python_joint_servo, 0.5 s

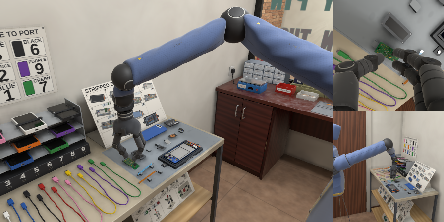R joints 113 -1 -119 83 -67 25 -50, 806 148 56, 2 -5 -100, -74 -68 2, 17, tips 0 -20 176, 15 19 178, -15 19 178. Torso joints 570. Base. Camera 84 557 636, 69 -58 -42, -65 -76 -1
arm.servo_j([1.974, -0.012, -2.078, 1.440, -1.162, 0.435, -0.879])
arm.gripper.move(0.017)
arm.move_thumb(0.000, -0.020, 0.176)
arm.move_index(0.015, 0.019, 0.178)
arm.move_middle(-0.015, 0.019, 0.178)
torso.move(0.570)
base.move(0.000, 0.000, 0.000)

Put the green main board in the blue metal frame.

arm.servo_j([1.887, 0.070, -1.939, 1.452, -1.234, 0.368, -0.247])
arm.gripper.move(0.016)
